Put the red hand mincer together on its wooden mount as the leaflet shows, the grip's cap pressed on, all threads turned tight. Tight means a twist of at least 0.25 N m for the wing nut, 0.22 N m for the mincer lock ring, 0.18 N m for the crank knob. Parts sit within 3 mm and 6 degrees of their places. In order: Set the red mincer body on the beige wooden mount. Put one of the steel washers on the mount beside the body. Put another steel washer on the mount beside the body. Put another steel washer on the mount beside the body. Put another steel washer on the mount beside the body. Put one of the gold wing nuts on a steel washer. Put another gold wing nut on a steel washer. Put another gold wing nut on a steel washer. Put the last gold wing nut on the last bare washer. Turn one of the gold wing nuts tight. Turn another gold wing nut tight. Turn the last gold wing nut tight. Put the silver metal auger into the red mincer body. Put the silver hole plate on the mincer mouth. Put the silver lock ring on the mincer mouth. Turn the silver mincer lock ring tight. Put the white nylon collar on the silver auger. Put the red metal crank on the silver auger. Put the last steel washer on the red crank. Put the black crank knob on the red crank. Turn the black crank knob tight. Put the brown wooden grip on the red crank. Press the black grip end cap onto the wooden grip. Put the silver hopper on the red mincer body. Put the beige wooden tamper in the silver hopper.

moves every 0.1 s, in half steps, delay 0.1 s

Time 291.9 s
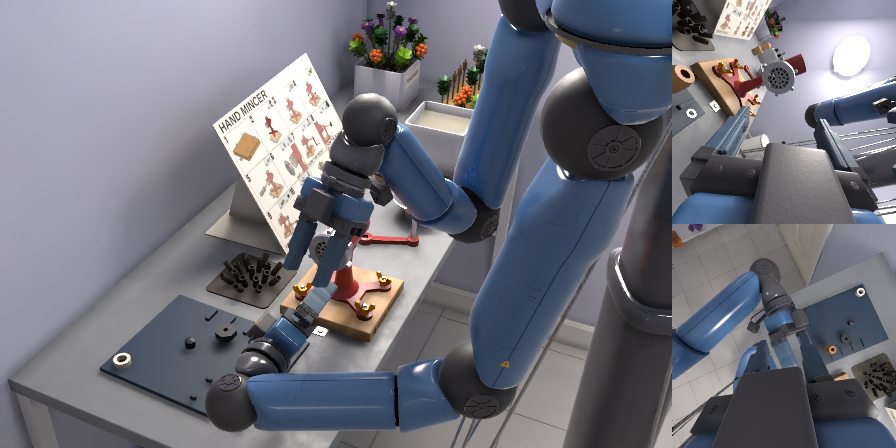C534 R487663453463585462425496566044e557671508 L493689471542500591548415478094e546671414

R389514510486530500500
R396532513491524503500
R400552516495518503500
R402564518499516506500
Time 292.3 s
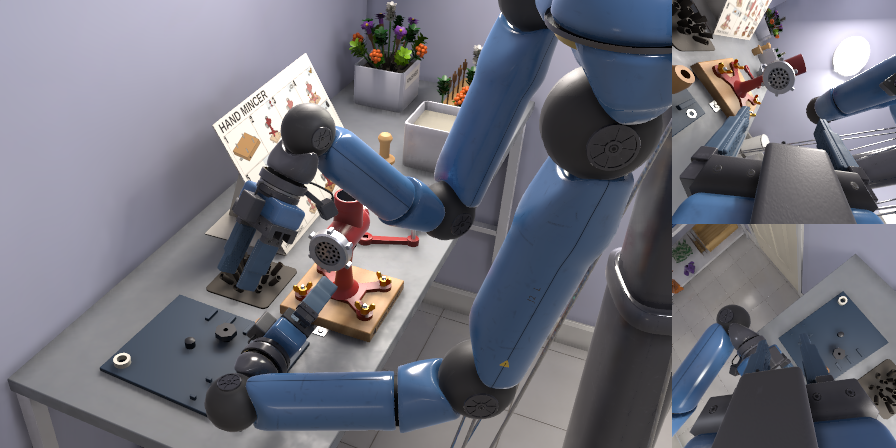C534 R463668455456582463441505580044e546668506 L493689471542500591548415478094e546671414

R403572522501516506500
R405574525501516506500
R409574525501514506500
R410576528501514506500
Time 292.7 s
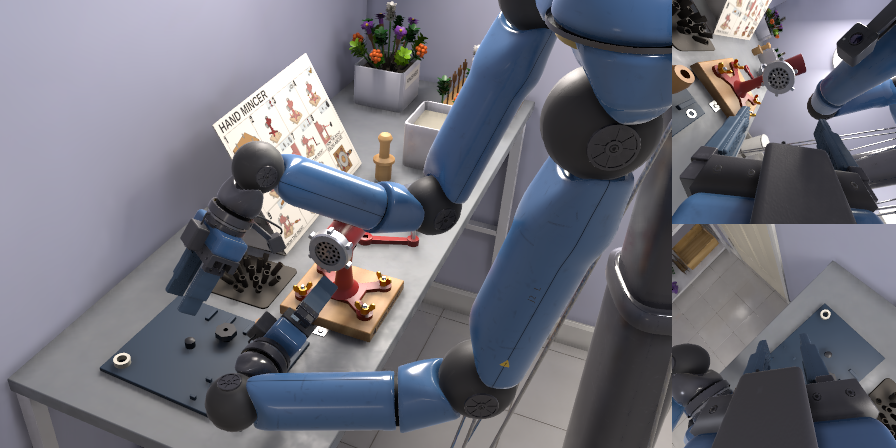C534 R441683460450580468451504587044e540666507 L493689471542500591548415478094e546671414

R414578530501516506500
R418576531501516506500
R425574534501514506500
R435572536503512507500
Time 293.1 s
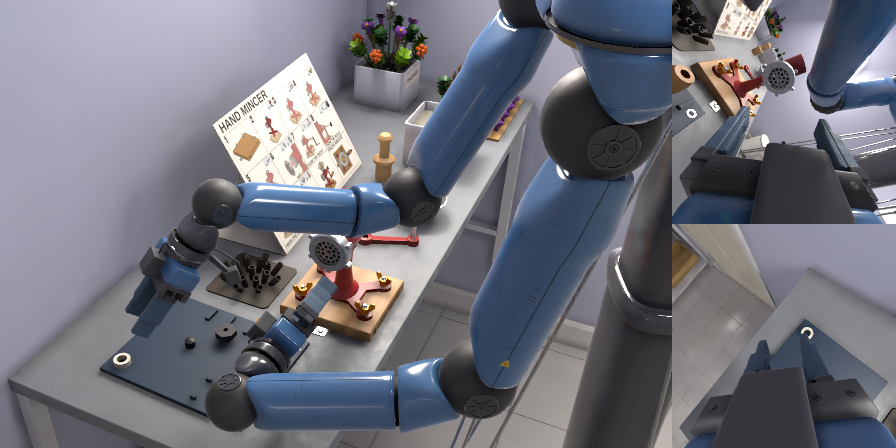C534 R420701467443578475463502593044e529661506 L493689471542500591548415478094e546671414

R452560531503510505500
R470546523501506504500
R485528516502504502500
R495514507
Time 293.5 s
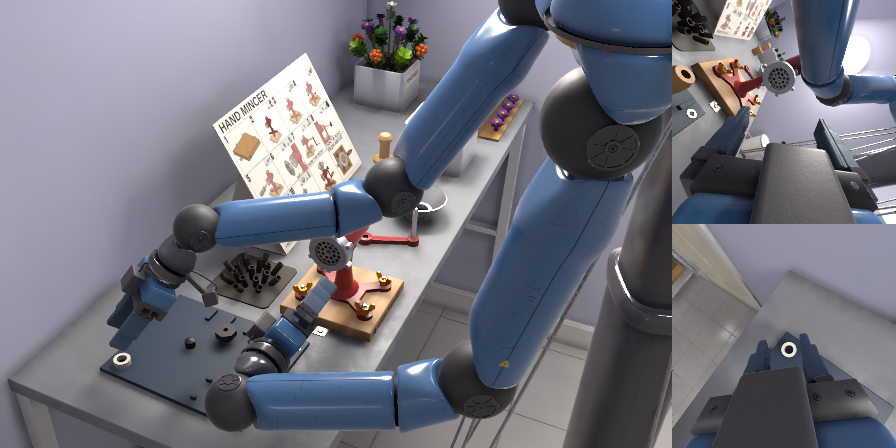C534 R412711473440577479468501595044e524658506 L493689471542500591547415478094e546671414

hold
R500502500
hold
hold
R502500500
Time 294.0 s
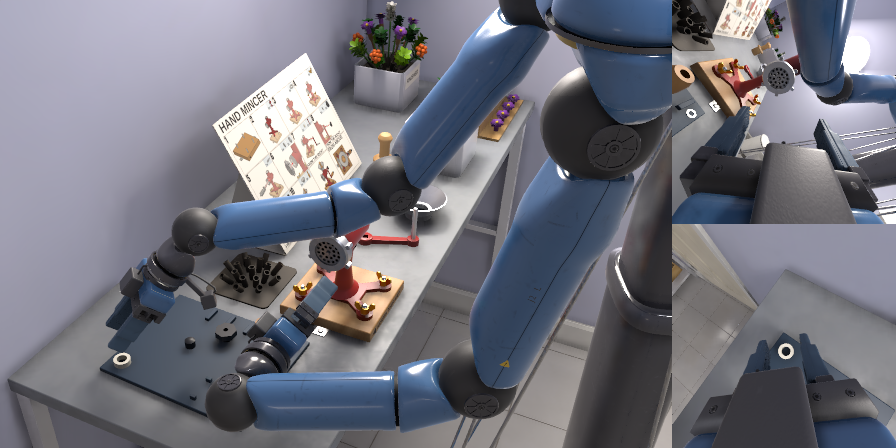C534 R411712473439577480468500595044e523657506 L493689471542500591548415478094e546671414

hold
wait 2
R500510498
R501522496500500502500
R501532496
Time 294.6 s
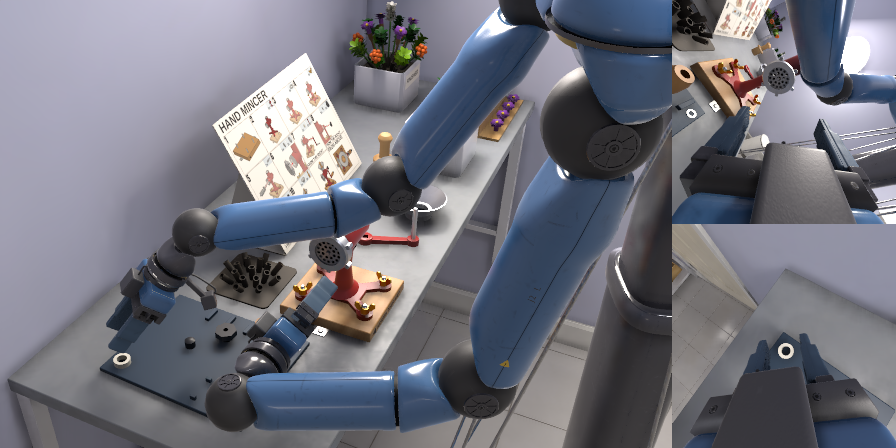C534 R411713473439577480468500595044e523657506 L493689471542500591548415478094e546671414

R500536498
R500534498
R504534501
R504528501
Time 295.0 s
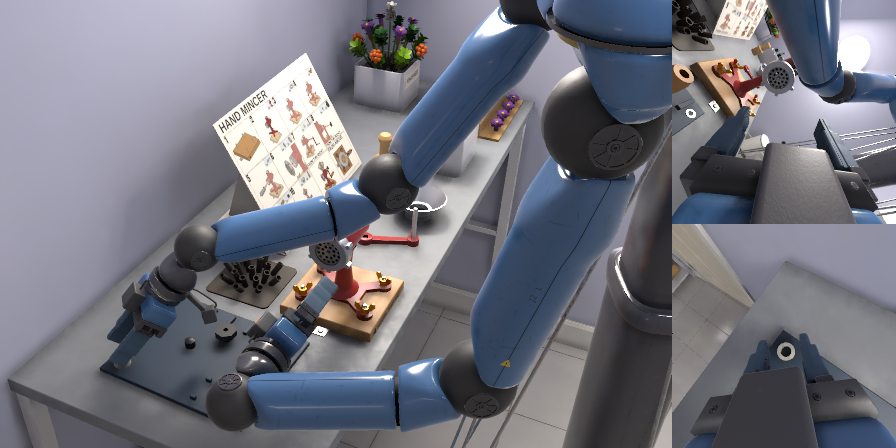C534 R411720472438576480468500595044e521656506 L493689471542500591548415478094e546671414

R506520501
R506514501
hold
hold
R506512501500500498460
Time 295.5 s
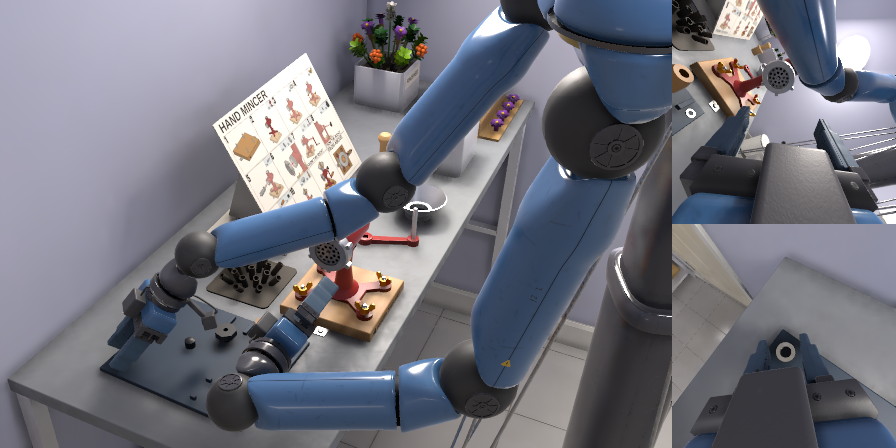C534 R410722472438575479468500595044e520655505 L493689471542500591548415478094e546671414

R506512501500500498460
R508512501500500498460
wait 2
R508516501501500496470
hold
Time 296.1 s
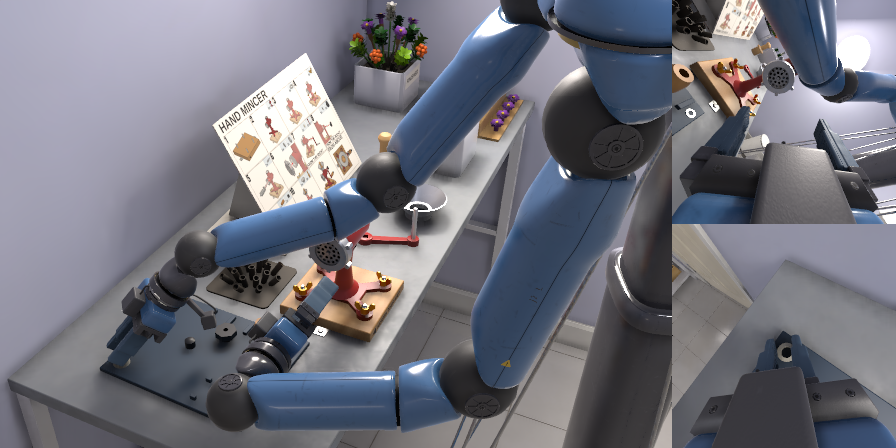C534 R410721472437575479468500595016e521655505 L493689471542500591548415478094e546671414

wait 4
R508516503
hold
hold
R508516503501500496540
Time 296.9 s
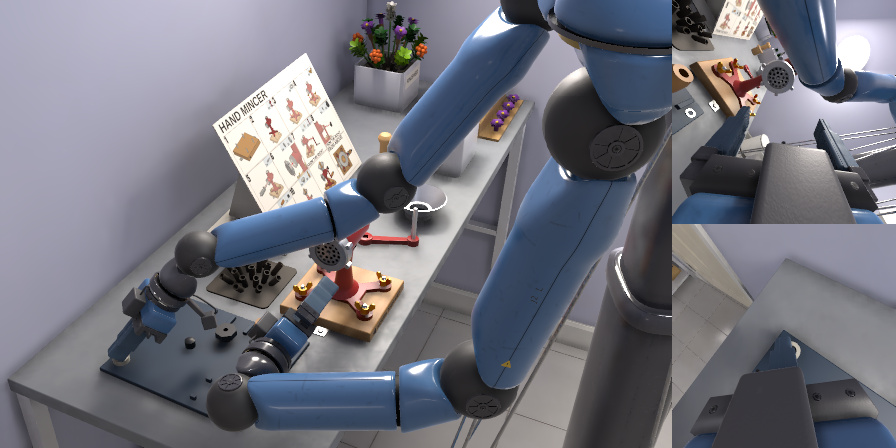C534 R411721472438575479469500595000e521655505 L493689471542500591548415478094e546671414

R508516503501500496540
R506516503502500498540
R506516503502500498540
R508516501501500496532
hold
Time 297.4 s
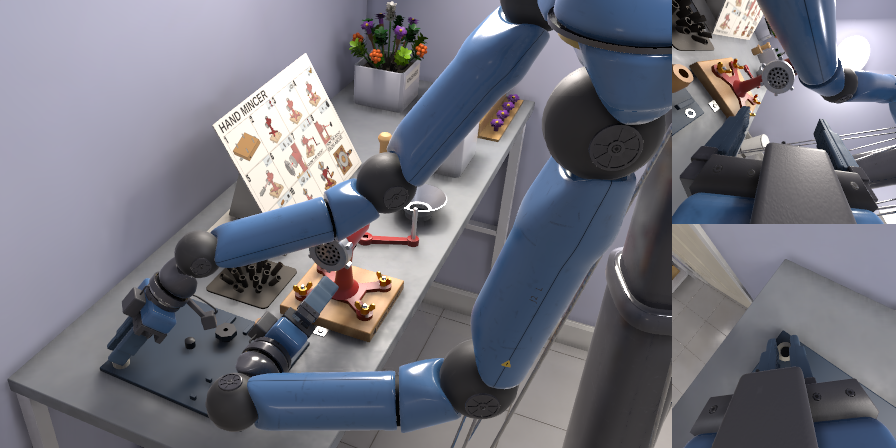C534 R410721472438575480469499595033e521655505 L493689471542500591548415478094e546671414

hold
R506516503
R506508503
R506494503
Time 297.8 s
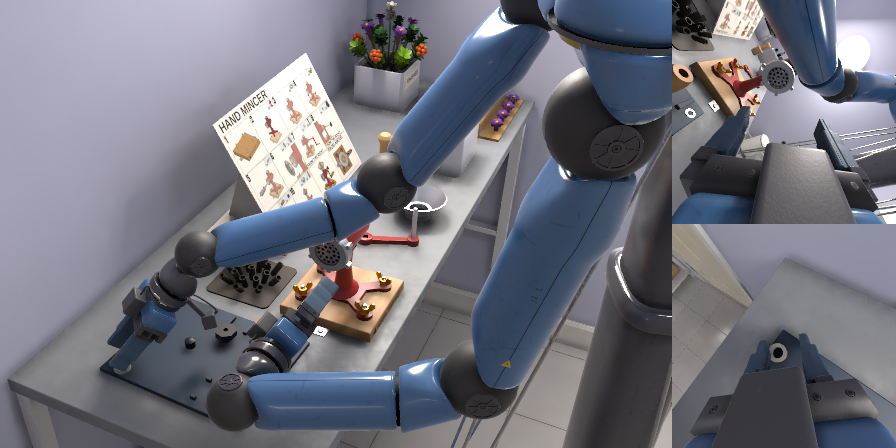C534 R411721472438576480469500595044e521655505 L493689471542500591548415478094e546671414

R506476503
R504460503
R502460502
R500472500
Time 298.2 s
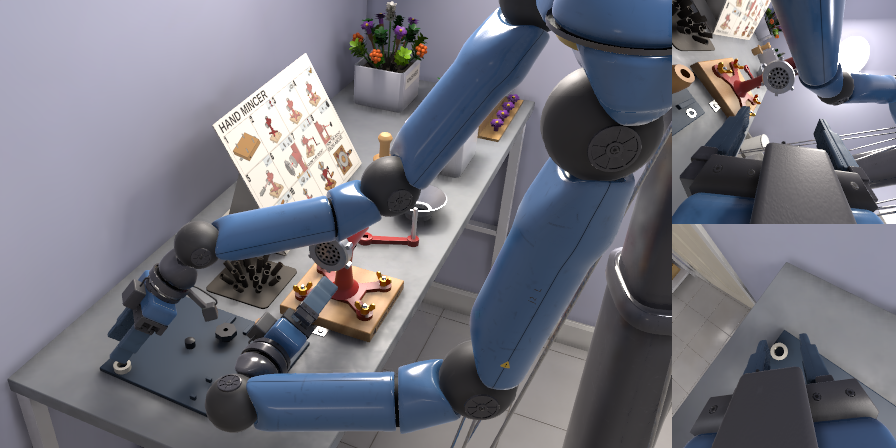C534 R411715472439576480469500595044e523657506 L493689471542500591547415478094e547672414

R502488500
hold
hold
hold
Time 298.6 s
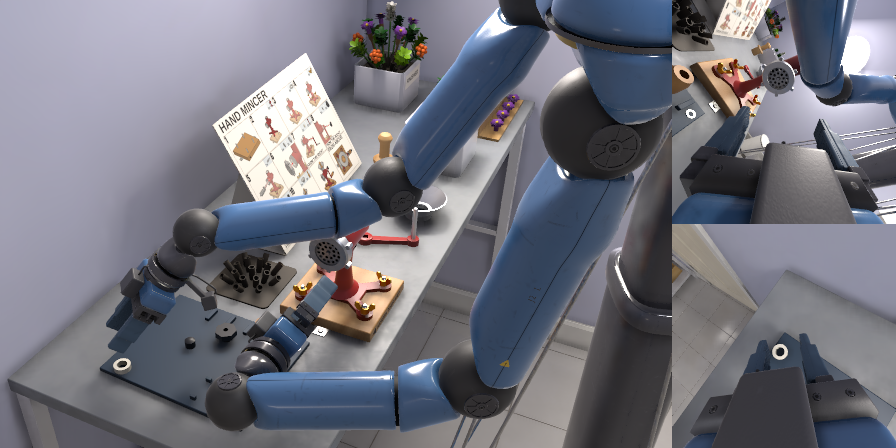C534 R411712473439577480469500595044e524658506 L493689471542500591548415478094e547671414

hold
hold
hold
hold
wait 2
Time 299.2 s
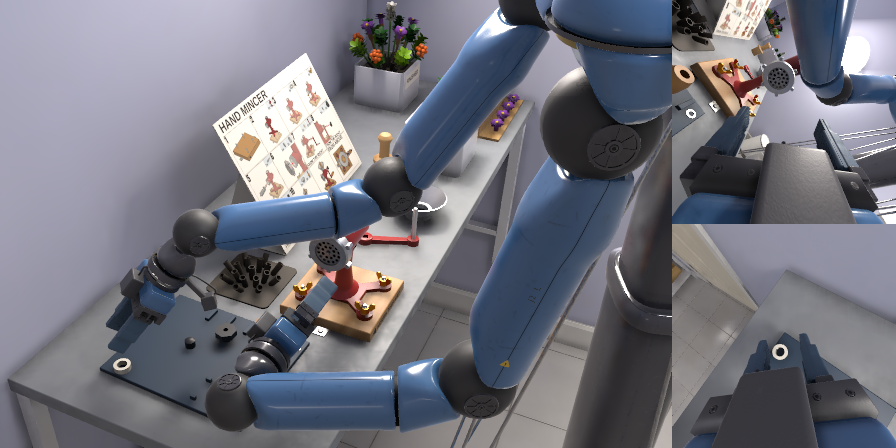C534 R411712473439577480469500595044e524657506 L493689471542500591548415478094e546671414

R504508490
R505516483
R503526484
R502534490
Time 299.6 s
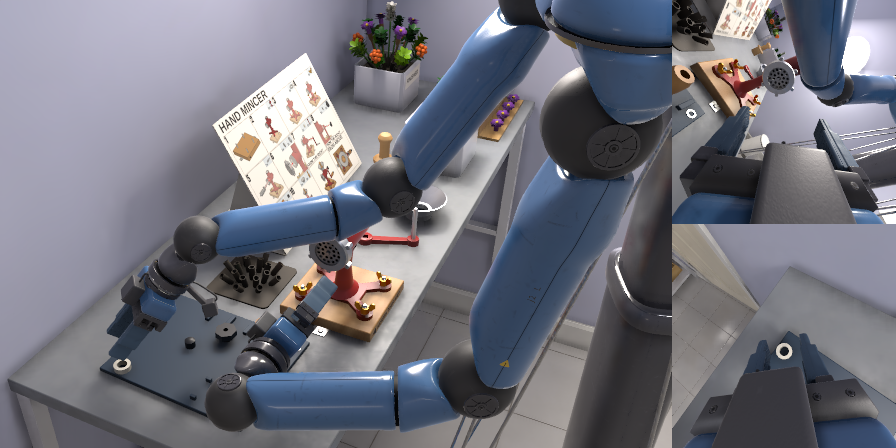C534 R412716470439577480469500595044e523657505 L493689471542500591548415478094e546671414

R501538496
R500534500
R500524500
R502512500
